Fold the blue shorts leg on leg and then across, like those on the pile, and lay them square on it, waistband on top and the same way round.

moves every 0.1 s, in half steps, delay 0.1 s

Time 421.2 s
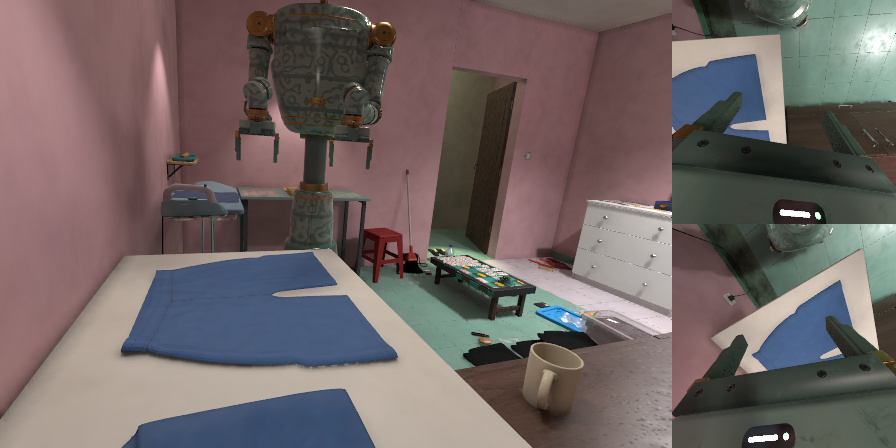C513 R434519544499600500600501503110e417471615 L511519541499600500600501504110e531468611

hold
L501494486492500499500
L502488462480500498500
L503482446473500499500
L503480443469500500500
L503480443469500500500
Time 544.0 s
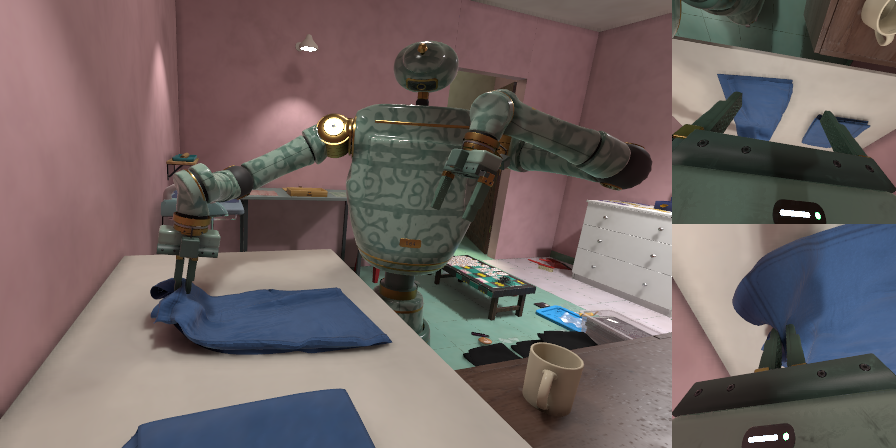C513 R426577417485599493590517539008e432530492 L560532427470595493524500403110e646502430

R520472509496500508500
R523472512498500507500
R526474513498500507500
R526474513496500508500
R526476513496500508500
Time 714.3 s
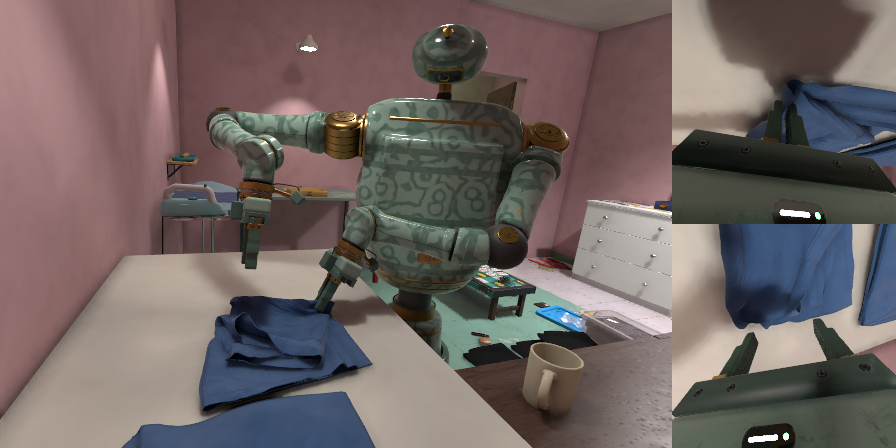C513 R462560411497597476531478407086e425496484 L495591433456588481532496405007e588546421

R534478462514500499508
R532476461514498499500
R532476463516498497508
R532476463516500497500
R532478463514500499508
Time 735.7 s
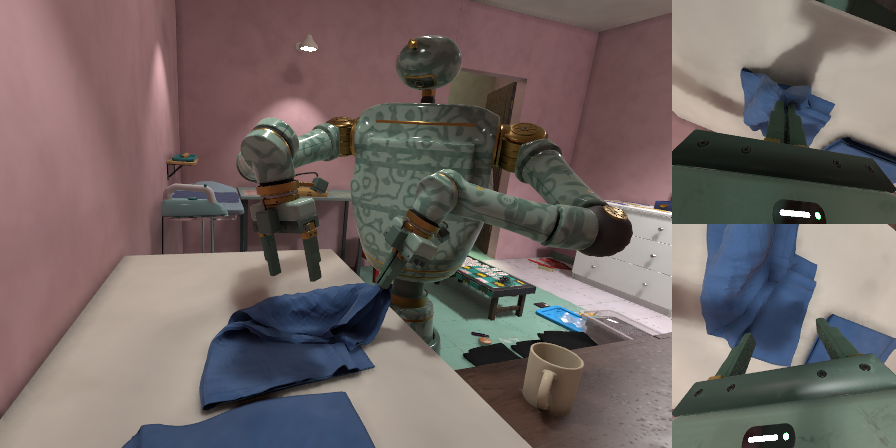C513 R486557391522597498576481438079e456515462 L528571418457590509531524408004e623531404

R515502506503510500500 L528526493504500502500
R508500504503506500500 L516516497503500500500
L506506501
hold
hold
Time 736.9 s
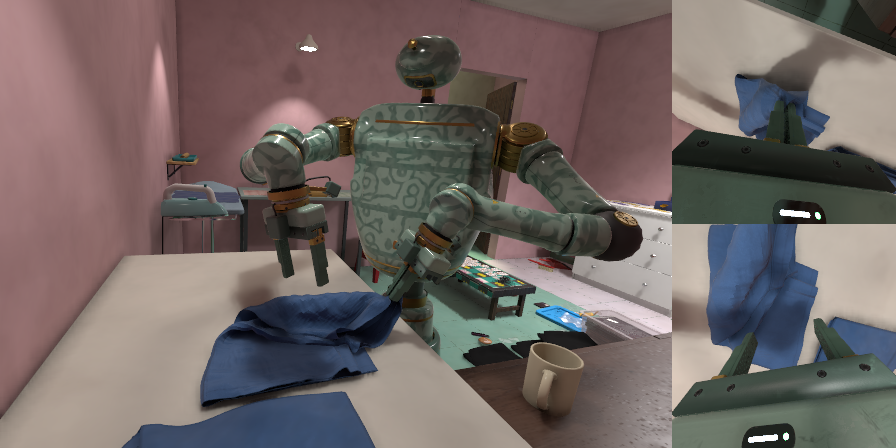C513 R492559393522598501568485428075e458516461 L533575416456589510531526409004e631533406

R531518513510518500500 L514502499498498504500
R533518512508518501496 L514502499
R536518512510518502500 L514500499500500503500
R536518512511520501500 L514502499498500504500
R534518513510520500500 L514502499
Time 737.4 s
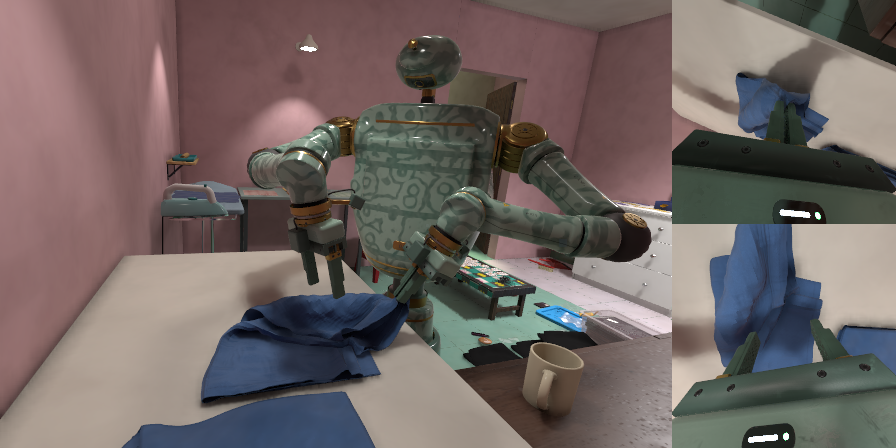C513 R501565397522597506554493416071e461517459 L537575416453588509531526408004e636534408

R534518513510518500496 L513500500500500503500
R534518513510518500500 L514500499498498504500
R536518512510518500500 L516502500498498504500
R534518513510518500500 L516502500498500504500
R533518512508518501500 L513500500500500503500
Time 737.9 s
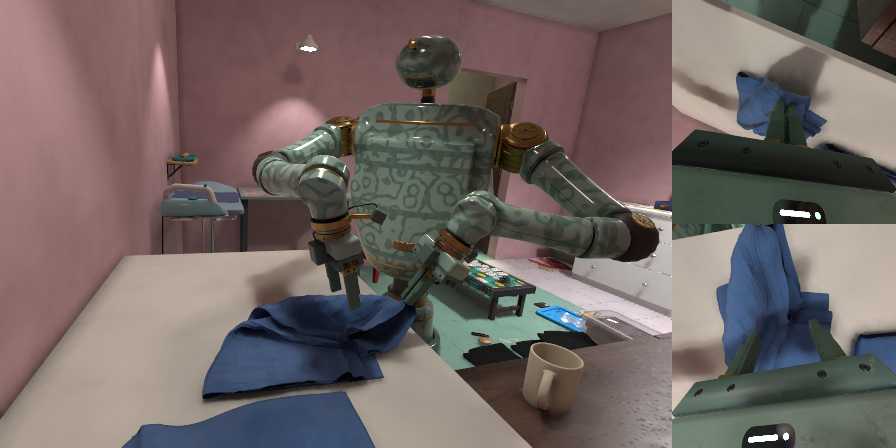C513 R510570400524596511538502408067e464519457 L541576415449586507531526408003e642534410

R519512508506512501500 L507500499
R507502502503504500497
R501498502
hold
hold
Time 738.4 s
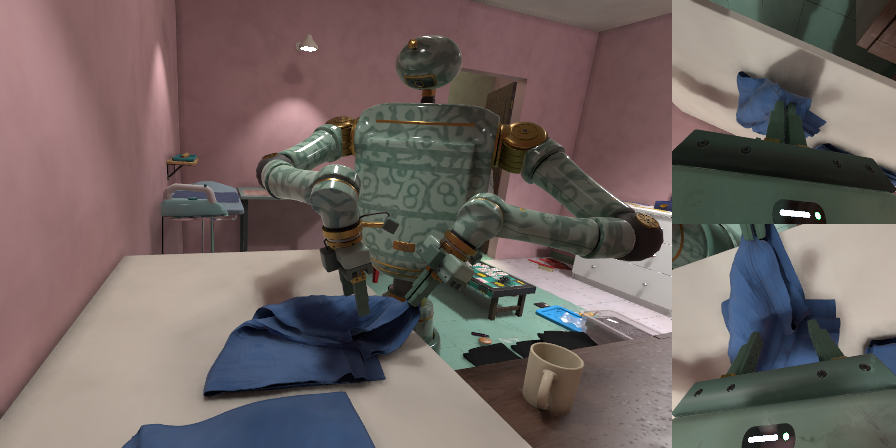C513 R514572401524596514532505405064e465520457 L542576415449586507531526408003e643534411

hold
R489512483495500504488
R481524467494500508475
R477528459493500511500
R477526459492498512488
R476526461492498512500
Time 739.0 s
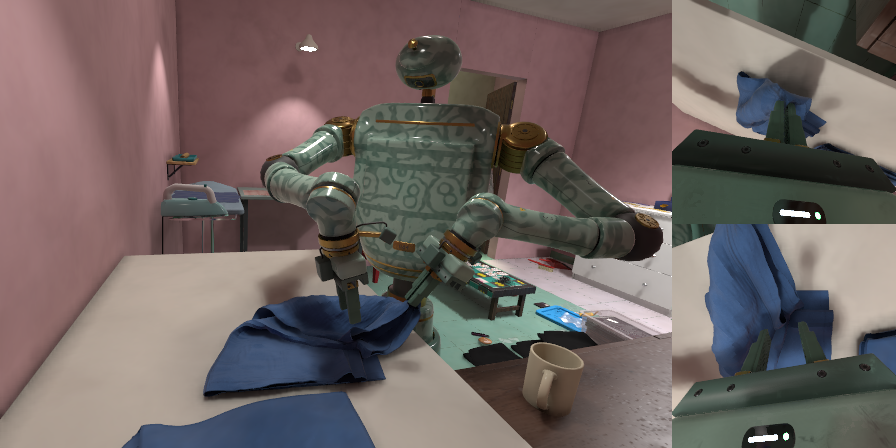C513 R510577394519598510532503405028e471521454 L542576415449586507531526408003e643534411

R477526459492500512487
R477528459490500513500
R478528461490500510500
R485526476492500506500
R494526492
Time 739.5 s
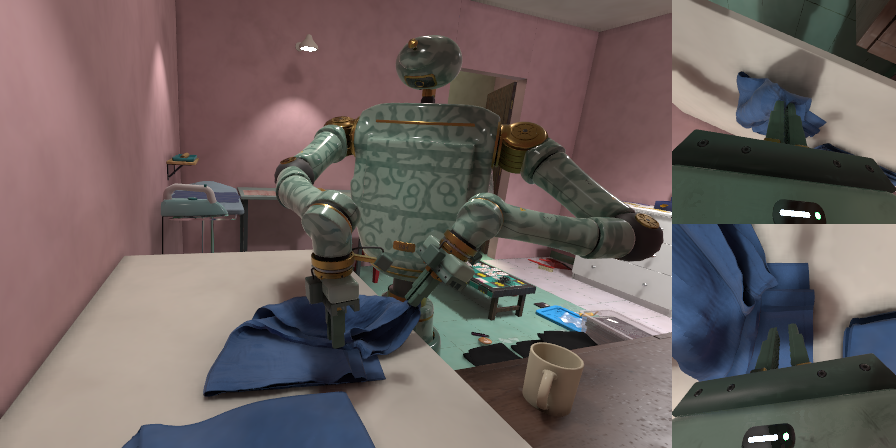C513 R504585384509599503532500405014e479521451 L542576415449586507531526408003e643534411

R499528498
R500528500
R500526500
R501524502
R501516502
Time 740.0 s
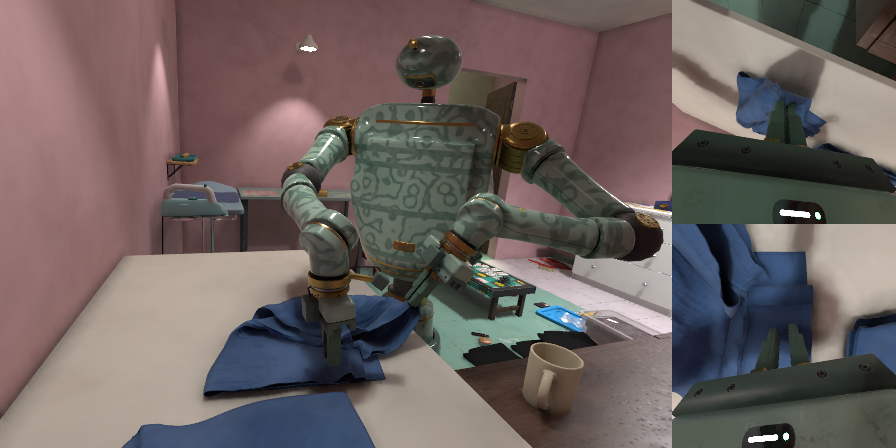C513 R503592383509600502532499405014e482525451 L542576415449586507531526408003e643534411

hold
hold
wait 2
R500500500
R500502500
hold
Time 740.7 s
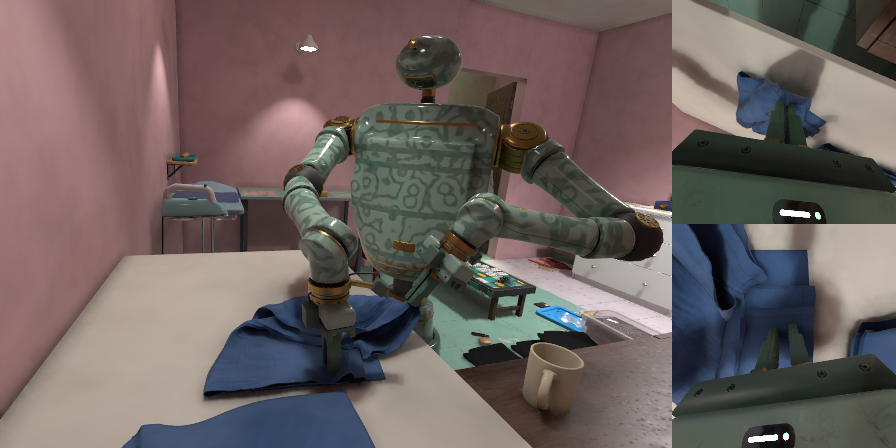C513 R503594383509600502532499405014e483525451 L542576415449586507531526408003e643534411

R498502501
R498504501
R498504501
R493502498
R485502494
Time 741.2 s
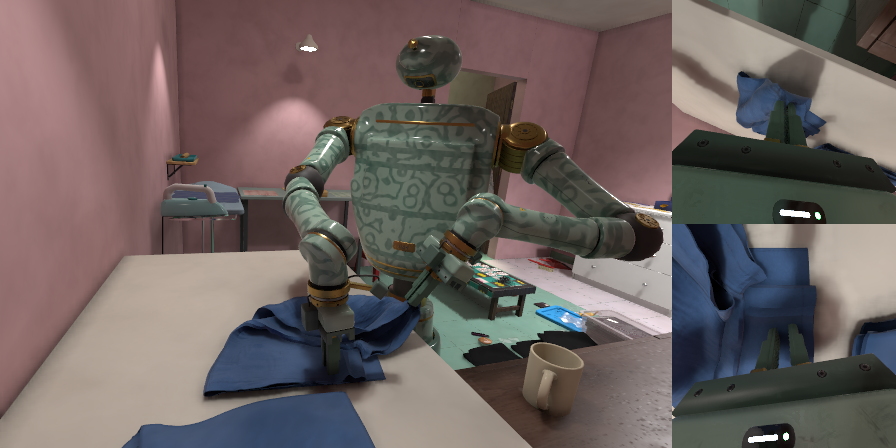C513 R503595383509600502532499405014e483525451 L542576415449586507531526408003e643534411

R482504494
R481502495
R481502495
R481502495
R482502494
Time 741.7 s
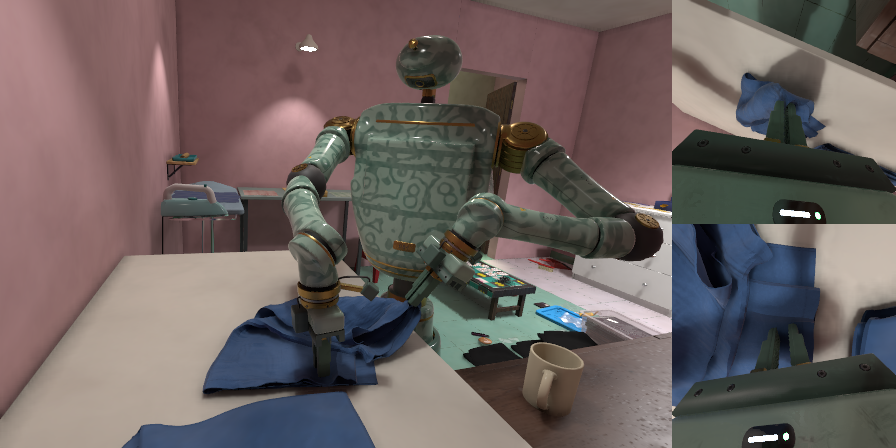C513 R499595382509600502532499405014e485524450 L542576415449586507531526408003e643534411

R481502495
R481502495
R481502495
R481502495
R483502495
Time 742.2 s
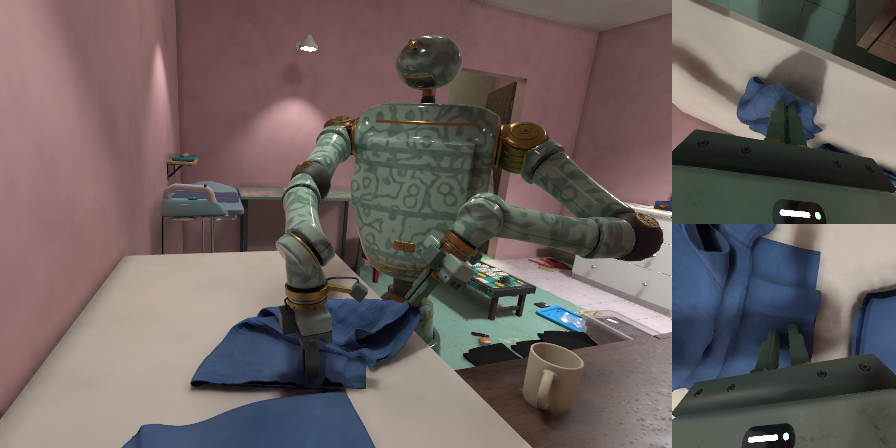C513 R494595380509600502532499405014e488522449 L542576415449586507531526408003e643534411

R490502498
hold
hold
R503476503501500502508
R504452507501500502516
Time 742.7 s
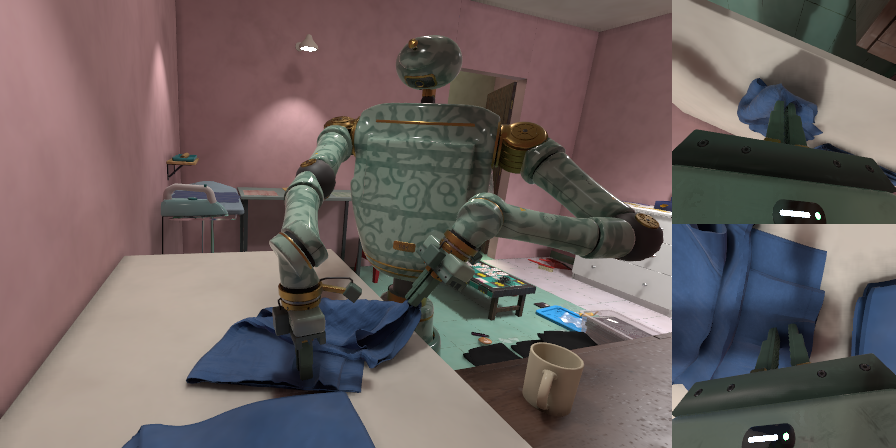C513 R492595380509600502532499405014e487521449 L542576415449586507531526408003e643534411

R505440509
R510442512503500500506
R524456519506500498500
R533474527507500496507
R538484534511500494500
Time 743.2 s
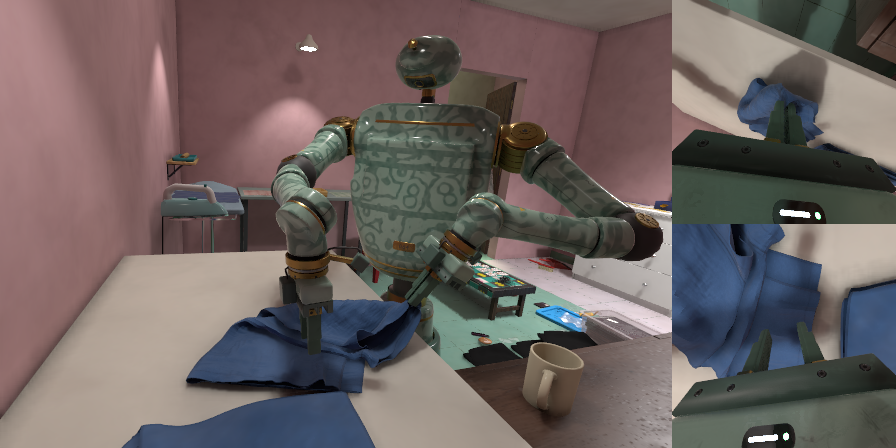C513 R496581383509599505532502405043e477520451 L542576415449585507531526408003e643534411

R538484534511500494508
R538482534511500494500
R538482534511500494506
R538484534511502494500
R538484534511502494507
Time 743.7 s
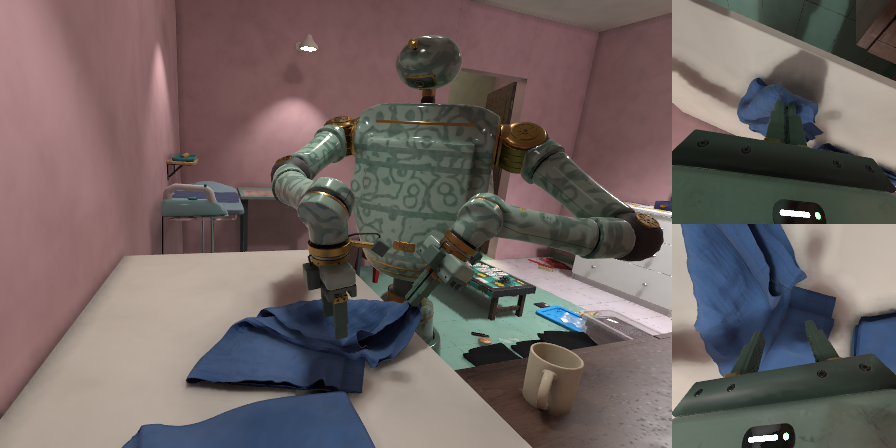C513 R506577392514598513532508406057e474521453 L542576415449586507531526408003e643534411

R538484534511500494500
R535484531511500494500
R524490519
hold
hold
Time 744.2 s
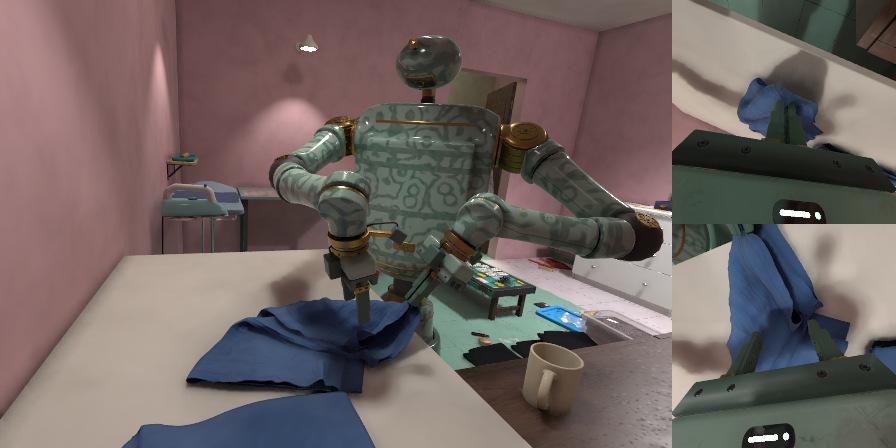C513 R514574399518596520532514406064e474520453 L542576415449586507531526408003e643534411

hold
R501498502
R501498502500498500497
R501504502497490500500
R503512503493480498500
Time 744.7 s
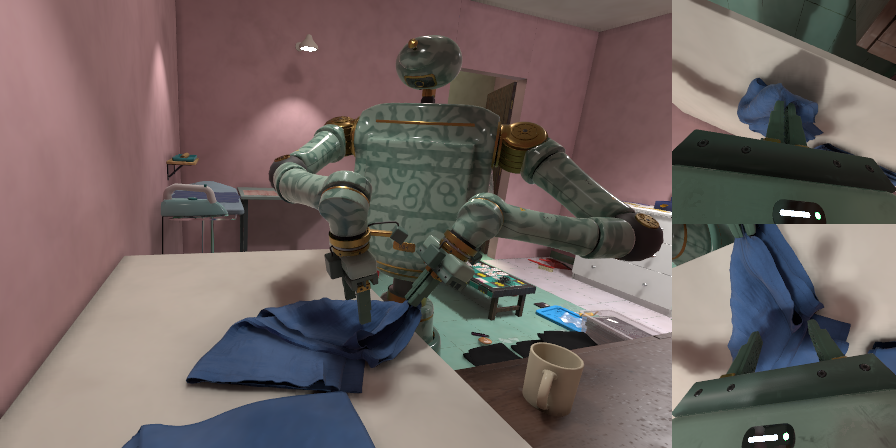C513 R514574399518596521533514407061e474520453 L542576415449586507531526408003e643534411

R504516507492476496497
R504514507492474496494
R502514506490474498500
R504514505489474496497
R505516506491474495500
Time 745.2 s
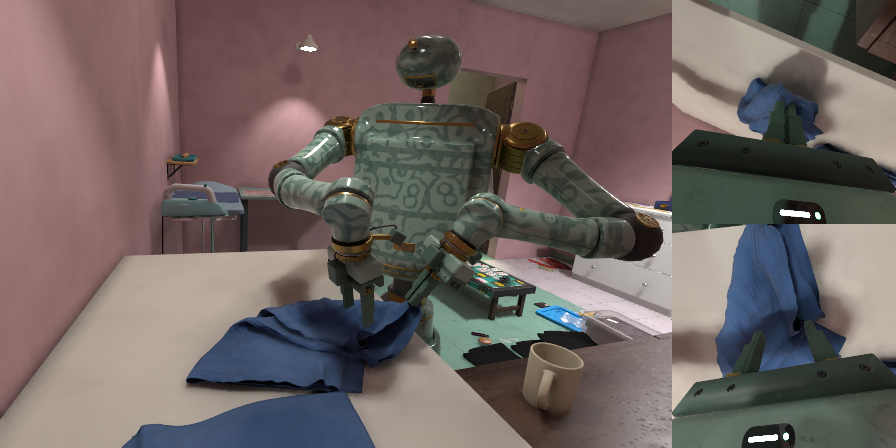C513 R515578400516597517554505416052e473525455 L542576415449586507531526408003e643534411

R505516506492476496500
R501520504494484499500
R500522503
R501524502
R501526502
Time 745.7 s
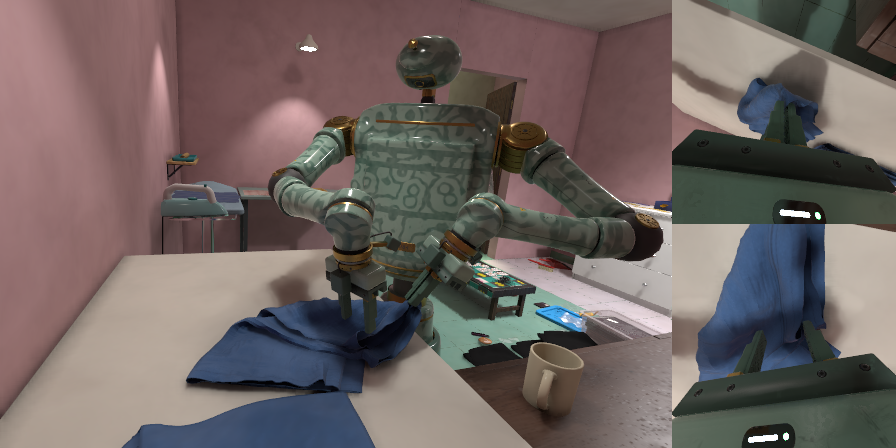C513 R515583401516598514566500424052e473529457 L542576415449586507531526408003e643534411

R501526502
R500526500
R500526500
R500524500
R501514502
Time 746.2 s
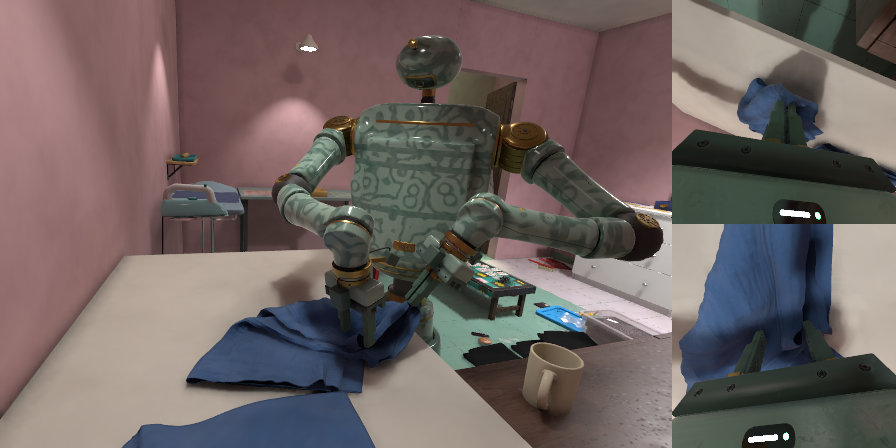C513 R515591401516598514565501424052e475532458 L542576415449586507531526408003e643534411

hold
R498500501500500500497
R498500501500500500509
hold
hold
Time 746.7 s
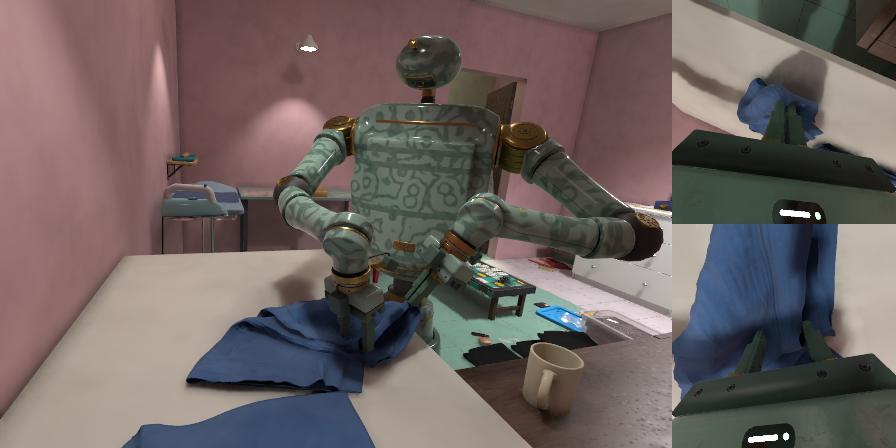C513 R515592401516598514565500424051e475532458 L542576415449586507531526408003e643534411

R500500500
R502502499
R502504499499500498500
R502506499499502498503
hold
hold
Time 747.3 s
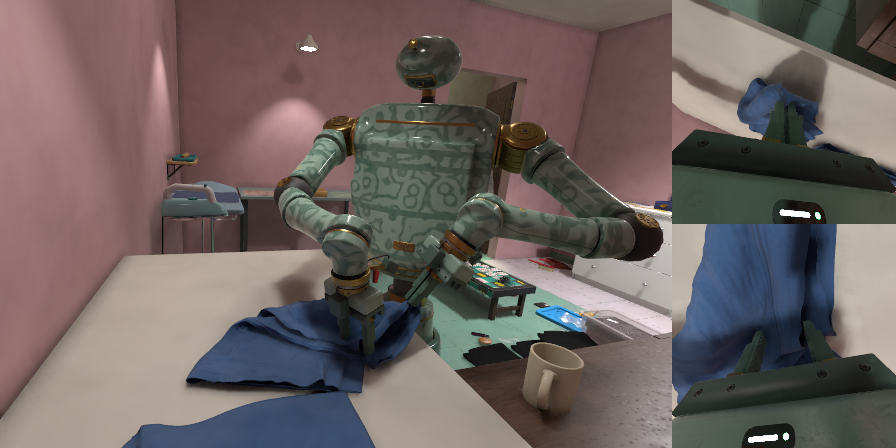C513 R516593400516598514565500424054e476533458 L542576415449586507531526408003e643534411

R500500500498500501490
R500500500498500501490
hold
R501498502500500500503
R501498502500500500494
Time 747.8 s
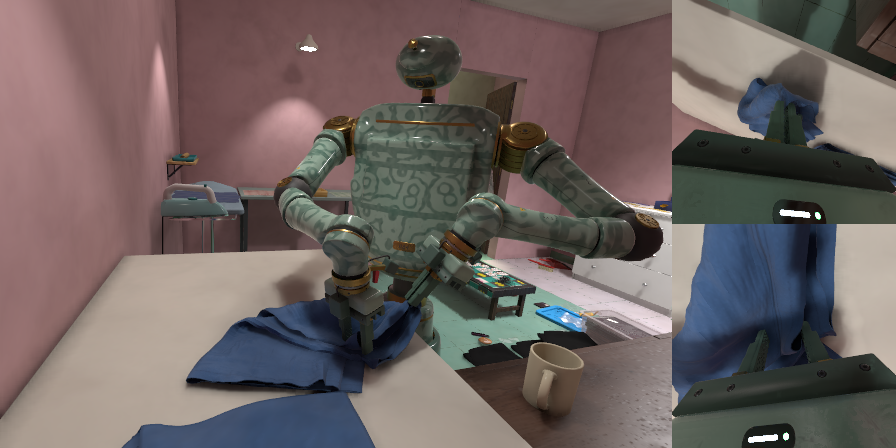C513 R516593400516598513565500424047e476533458 L542576415449586507531526408003e643534411

R500500500500500500490
R500500500
R500500500500500500503
R500498500500500500494
R500498500500500500490
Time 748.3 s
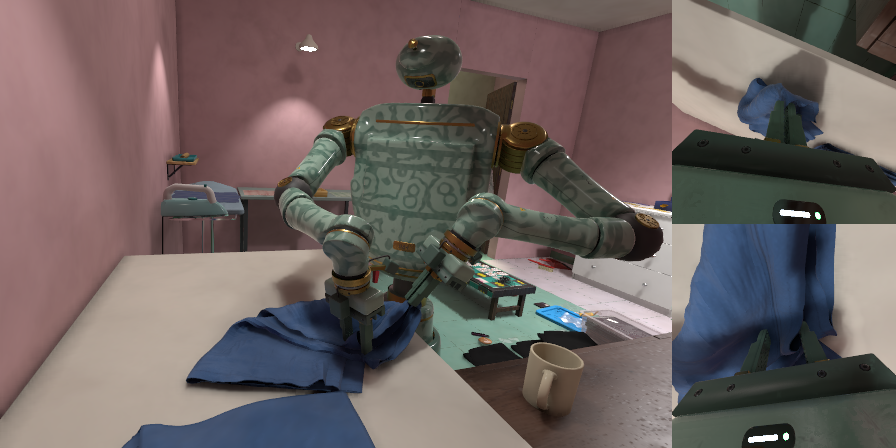C513 R516593400516598513565500424035e476533458 L542576415449586507531526408003e643534411

hold
R503500500500498500503
R503500500500498500495
R501500502500500500500
R500500500
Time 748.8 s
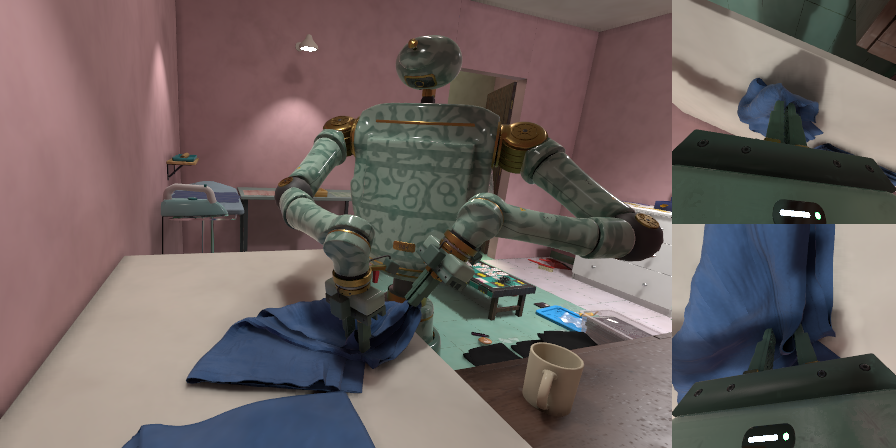C513 R516593400516598513565500424025e476533458 L542576415449586507531526408003e643534411

hold
hold
R501498502500500500492
hold
R500500500
R500500500500500500494
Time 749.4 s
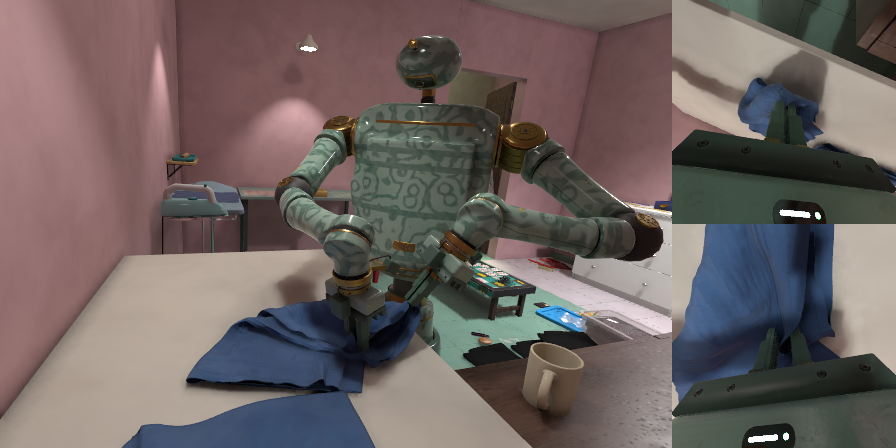C513 R516593400516598514565500424018e477533458 L542576415449586507531526408003e643534411

hold
R500500500500500500495
hold
R502500499500500500504
R500500500500500500495
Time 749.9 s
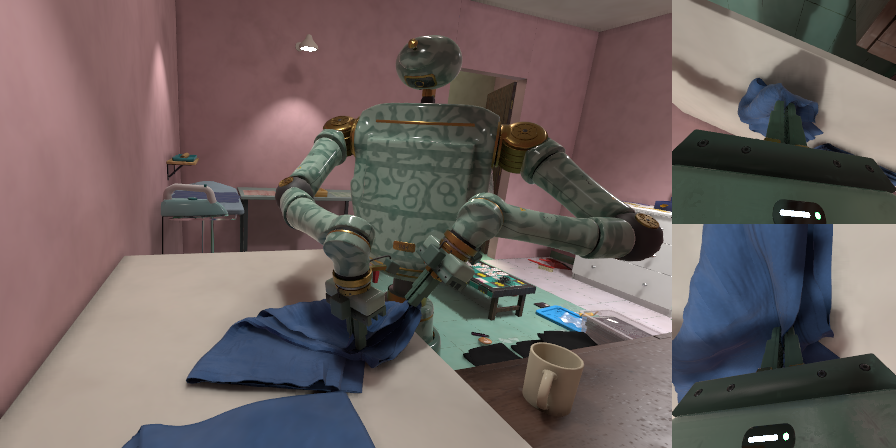C513 R516593400516598514565500424006e477533457 L542576415449586507531526408003e643534411

hold
R501500502
hold
hold
R500500500
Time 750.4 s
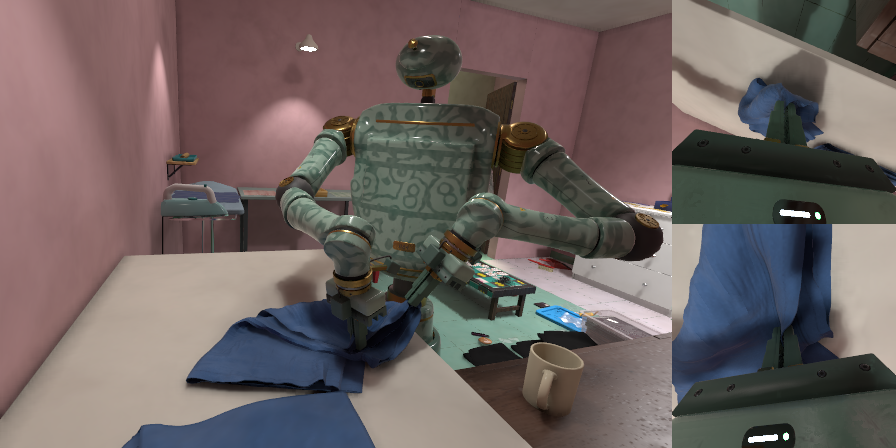C513 R516593400516598514565500424003e477533457 L542576415449586507531526408003e643534411

hold
R500500500
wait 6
R503496497
R506490492498500501500
R508488491
R509488492
R513492487
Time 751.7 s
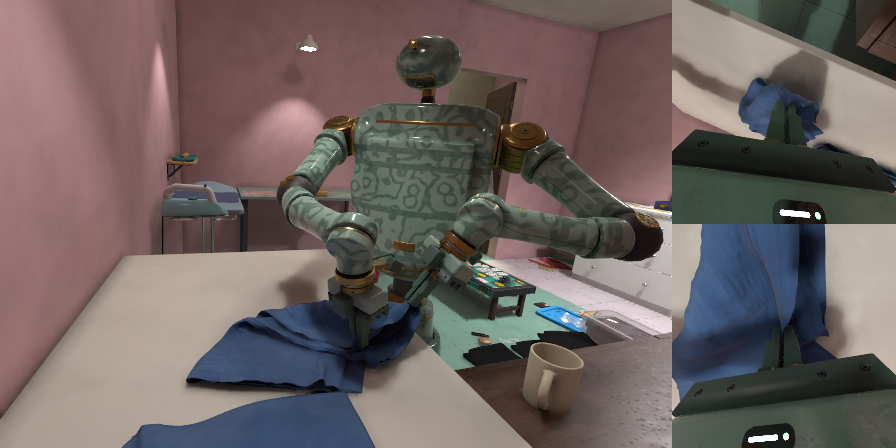C513 R517592398515598513565500424003e479531456 L542576415449586507531526408003e643534411

R516498485
R515502483
R515502483
hold
R503500497
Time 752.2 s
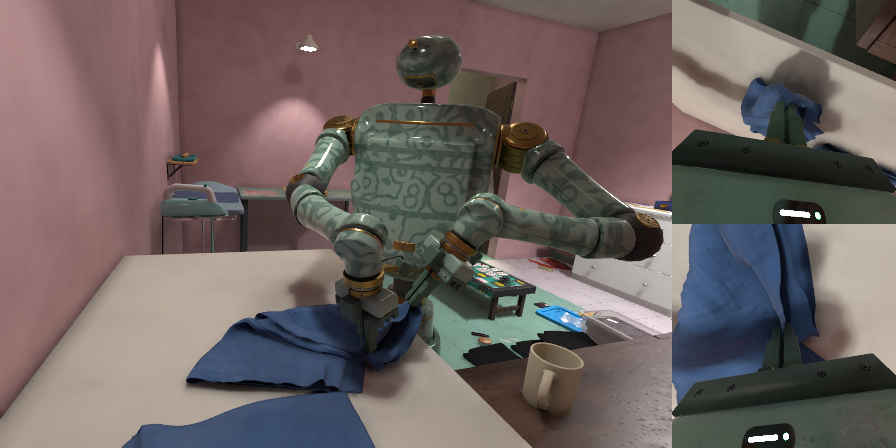C513 R521591394516598514565500424003e485530453 L542576415449586507531526408003e643534411

hold
hold
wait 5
R507496496
R515494493500500500510
R516494492498500501508
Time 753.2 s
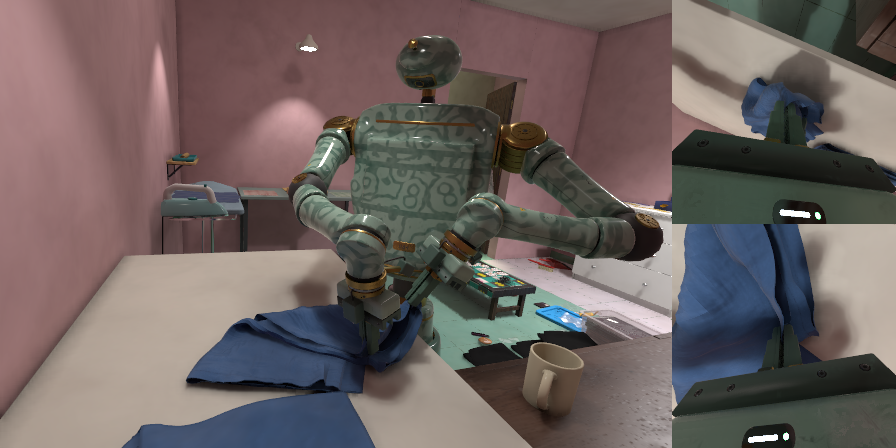C513 R522591393516598513565500424003e487529452 L542576415449586507531526408003e643534411

R511496491498500501514
R508498491497500503500
R506498492497500503511
R506498492497500503500
R508498491498500504511
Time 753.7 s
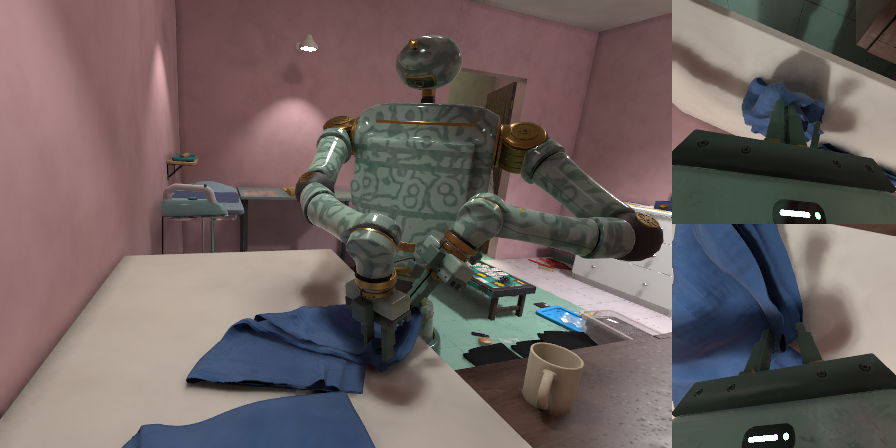C513 R525591391514598512565500424033e490528451 L542576415449586507531526408003e643534411

R509498492498500504500
R509498492497500503512
R508500491497500503500
R506500492497500503500
R503504497501500504500
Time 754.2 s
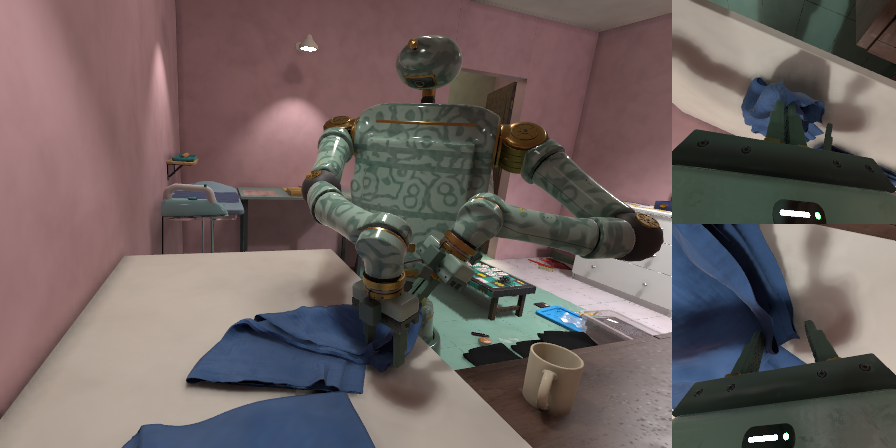C513 R527591388511599510565500424056e494526449 L542576415449586507531526408003e643534411

R498508501504500505500
R497510503504500505500
R498512501505500506500
R498512501507500505500
R500510503507500505500
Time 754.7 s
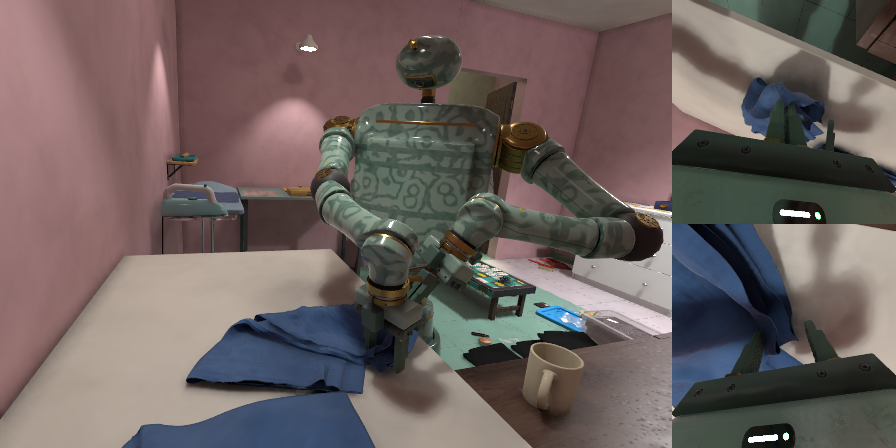C513 R527594388507599514565506424056e502525448 L542576415449586507531526408003e643534411

R500506503
hold
hold
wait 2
R498502501
R498504501
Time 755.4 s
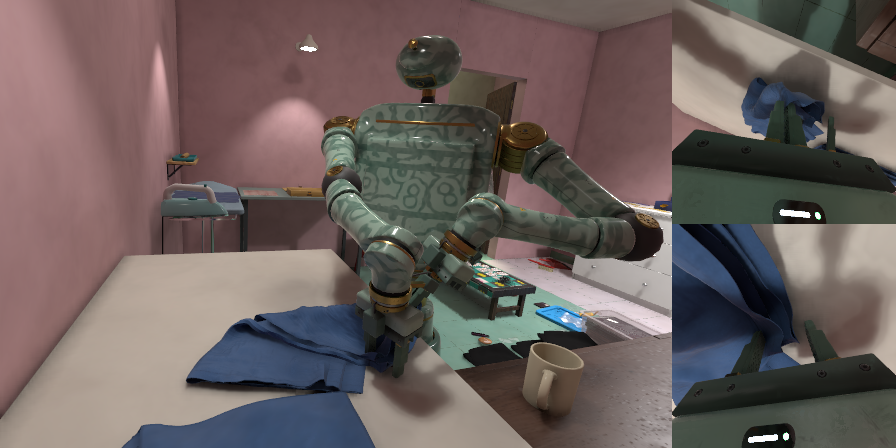C513 R527595389505599516565509424056e504524448 L542576415449586507531526408003e643534411

R500504500
R501504502
R501504502
hold
R500504500
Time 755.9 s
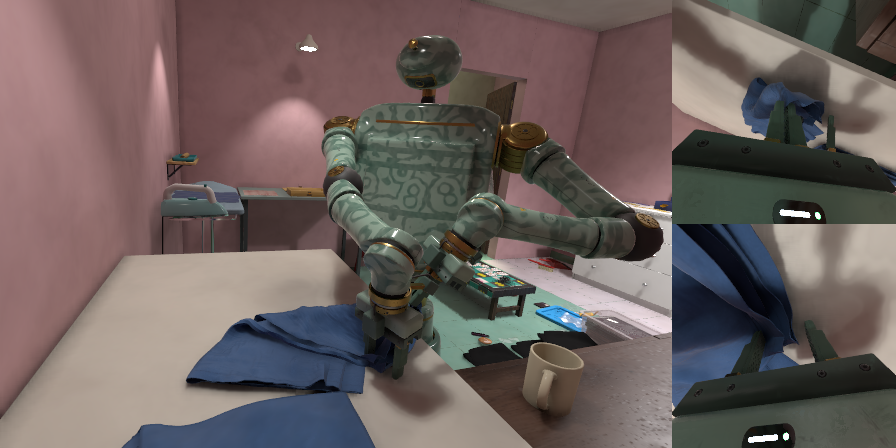C513 R527596389505599516565509424056e505524448 L542576415449586507531526408003e643534411

R500504500500500500493
R498504504
R497504505500500500489
R497502505
R497504505499500498490
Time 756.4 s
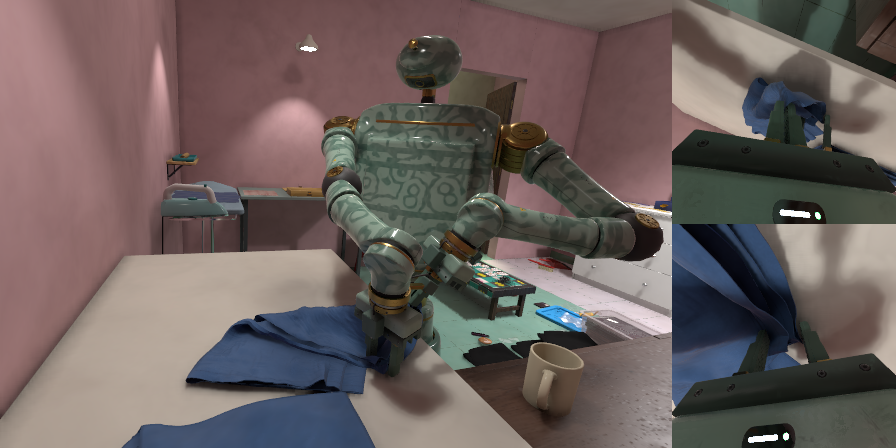C513 R526596389505599516565509425043e504525448 L542576415449586507531526408003e643534411

R495504507499500498490
R495504507500500500496
R495504507
R495506507500500500492
R495504507
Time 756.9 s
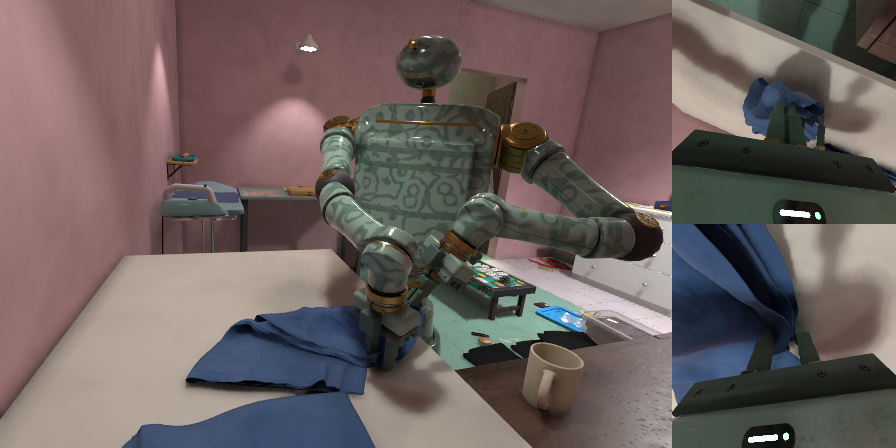C513 R525595390504599516565509425023e500526449 L542576415449586507531526408003e643534411

R495504507499500498494
R495506507
R494506508500500500492
R494504508
R495506507500500500495
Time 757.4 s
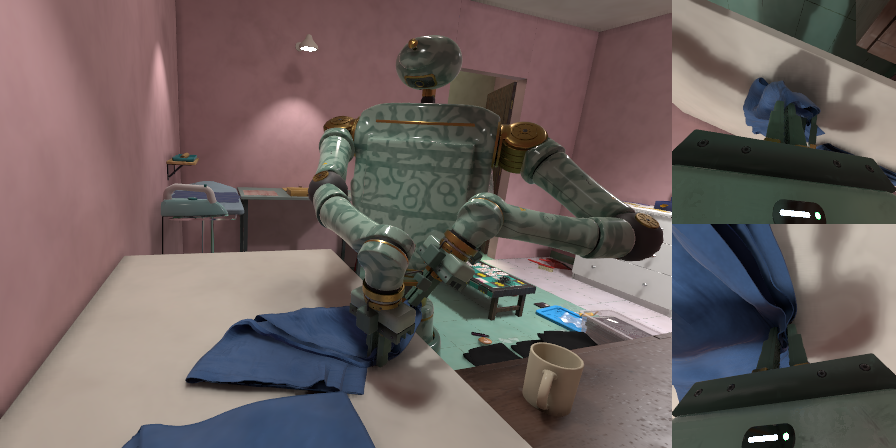C513 R524595392505599515565509424011e496528450 L542576415449586507531526408003e643534411

R495504507
R494504508
R494506508
R495504507
R495504507
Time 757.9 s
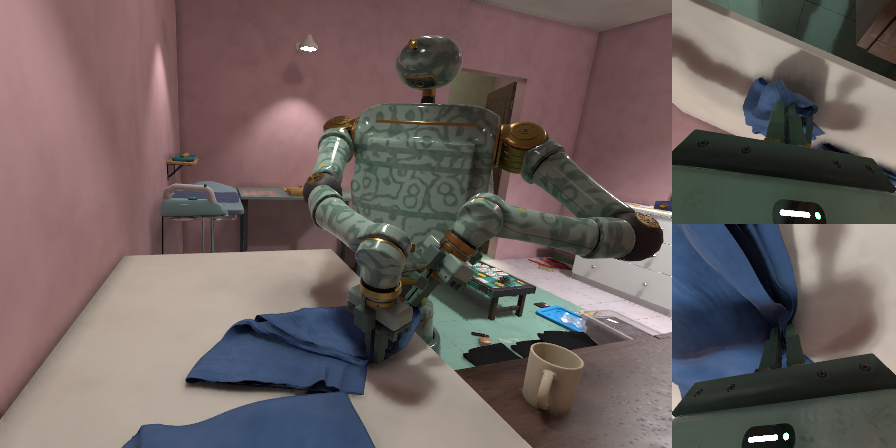C513 R523595393505599515565508424008e493529451 L542576415449586507531526408003e643534411

hold
hold
hold
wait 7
R494492502499500498500 L497496500
R490478503497502497500 L496492501
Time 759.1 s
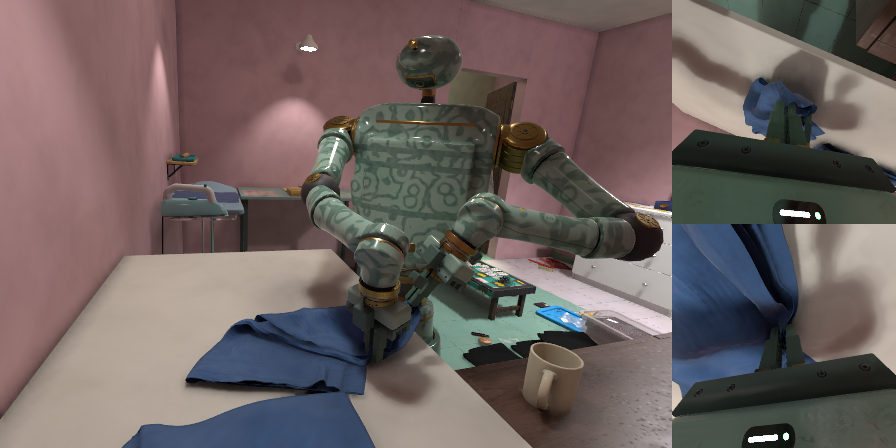C513 R523594394505599515565508425007e491529451 L542576415449585507531526408003e643534411

R487470503496502495500 L494488499
R486468501495500494500 L493486501
R477460503498504494500 L484476500497496497500
R464452503498508494500 L476466499495494494500
R457448504496508495500 L472460500494492492500
